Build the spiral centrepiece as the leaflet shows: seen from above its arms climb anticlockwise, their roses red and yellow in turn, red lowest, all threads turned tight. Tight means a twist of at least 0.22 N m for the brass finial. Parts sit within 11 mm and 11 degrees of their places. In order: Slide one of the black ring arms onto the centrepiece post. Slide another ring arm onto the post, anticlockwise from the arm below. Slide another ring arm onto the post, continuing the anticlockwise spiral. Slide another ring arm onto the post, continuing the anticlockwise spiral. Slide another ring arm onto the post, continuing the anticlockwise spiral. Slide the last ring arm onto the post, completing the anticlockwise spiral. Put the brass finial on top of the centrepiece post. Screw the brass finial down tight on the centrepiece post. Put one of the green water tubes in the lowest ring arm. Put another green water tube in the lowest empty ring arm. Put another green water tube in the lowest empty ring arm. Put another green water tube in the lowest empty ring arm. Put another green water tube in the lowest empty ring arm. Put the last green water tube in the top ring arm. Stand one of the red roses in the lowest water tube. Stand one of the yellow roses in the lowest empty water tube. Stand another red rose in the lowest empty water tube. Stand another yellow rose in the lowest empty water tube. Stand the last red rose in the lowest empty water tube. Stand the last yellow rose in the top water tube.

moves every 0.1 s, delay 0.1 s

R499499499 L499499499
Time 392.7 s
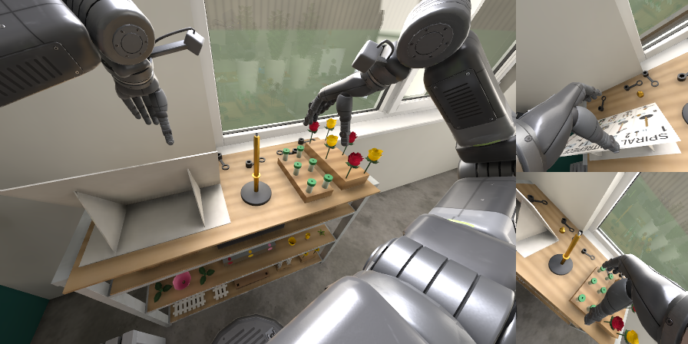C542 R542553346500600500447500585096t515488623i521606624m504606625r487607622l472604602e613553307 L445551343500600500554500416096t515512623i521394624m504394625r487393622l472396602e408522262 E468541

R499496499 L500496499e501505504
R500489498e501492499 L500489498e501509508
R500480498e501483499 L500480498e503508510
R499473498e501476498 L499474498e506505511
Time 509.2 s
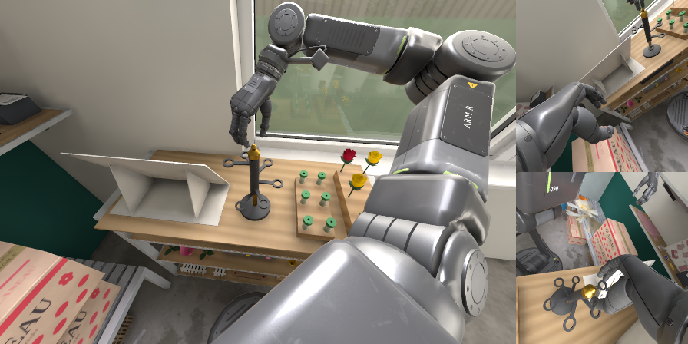C547 R498566340500600500424500435042t515519625i523575626m506575626r490541566l478539560e584526331 L393548251500600500484500401046t515484624i524423626m506423625r490460566l478461560e380543164 E465547

R500524500
R500518501
R500510500
R500503500
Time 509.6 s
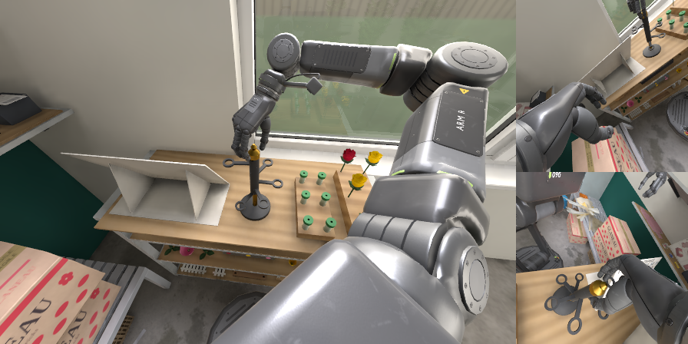C547 R498576340500600500424500435042t515518625i523575626m506575626r490541566l478539560e585530332 L393548251500600500484500401046t515484624i524423626m506423625r490460566l478461560e380543164 E465547

hold
hold
hold
R500499500500489500500
R500499501500476500500
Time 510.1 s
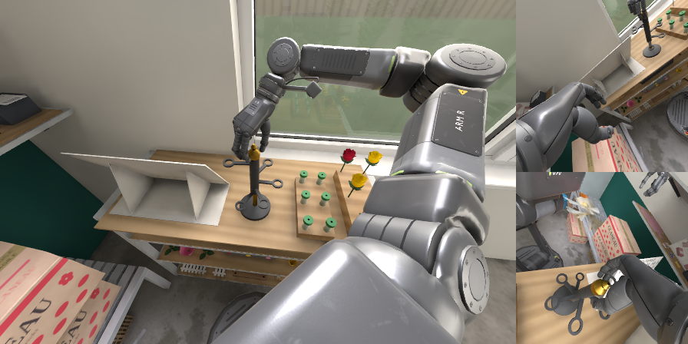C547 R498577340500600500425500434042t515518625i523575626m506575626r490541566l478539560e585530332 L393548251500600500484500401046t515484624i524423626m506423625r490460566l478461560e380543165 E465547

R499499501500463500500
R499500501500456500500
R499500500500452500500
R500499500500452500500t500504500i500497500m500496500e457488511
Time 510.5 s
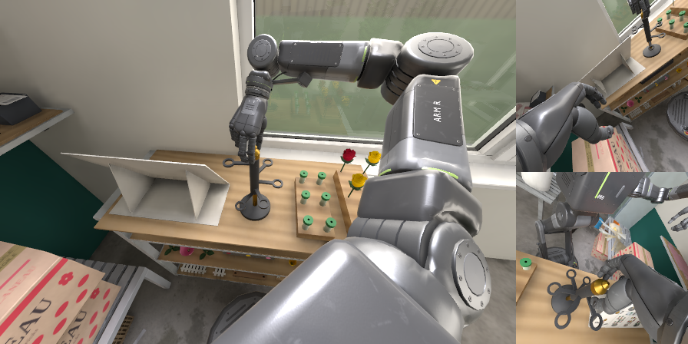C547 R498577340500600500469500405042t515518625i523575626m506575626r490541566l478539560e575527337 L393548251500600500484500401046t515484624i524423626m506423625r490460566l478461560e380543164 E465547

R500499500500459500500t500510500i500491500m500490500
R500499500500468500500t500503500i500499500m500498499e472488503
R501500500500481500500t500509498i500496499m500495498r500500499l501500499
Rt500503500i500499500m500495500r500499500l501500500e491491498
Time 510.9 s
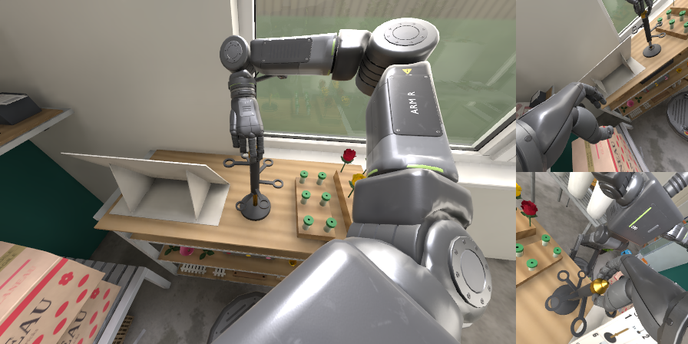C547 R497577340500600500522500402031t515524625i523571626m506570625r490541566l478539560e561523340 L393548251500600500484500401046t515484624i524423626m506423625r490460566l478461560e380543164 E465547

R502500500500498500500t500504500i501500500m500496500
R501499500500501500500t500502500i500499500m500500499
R501500501500512500500t501511497i499495499m500497498r500501498l500500498
R502500501500525500500t501514496i499494499m500496498r500500497
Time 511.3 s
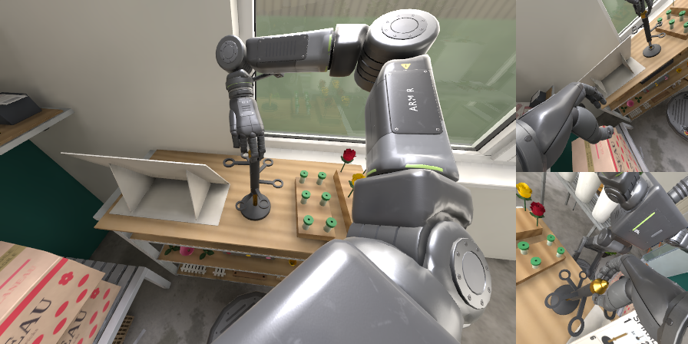C547 R497577340500600500523500403028t515526625i524570625m506568625r490540566l479539560e559521339 L393548251500600500484500401046t515484624i524423626m506423625r490460566l478461560e380543165 E465547

R502500500500539500500t501512496l501500497
R502500499500548500500t502513496i499492498m500493498r500500497l501500497
R502500499500553500500t503515496i499491498m499492498r500500497e547510486
R502499498500554500500t504517495i499490497m499491497r500500497l500500498
